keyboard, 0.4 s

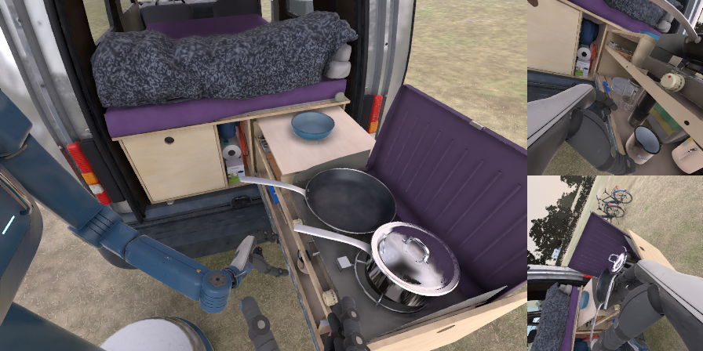R 42 387 127, -16 4 99, 90 42 12, 136, tips 21 -16 175, 30 148 177, 6 149 178, -18 150 173, -40 147 146. L 20 791 446, 79 57 21, 25 1 -97, 116, tips 21 2 176, 34 -135 178, 9 -136 178, -14 -57 94, -30 -56 85. Camera 1565, -3 68 74, 100 4 0

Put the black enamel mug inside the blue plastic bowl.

R> f4 L> f5 w1 x1
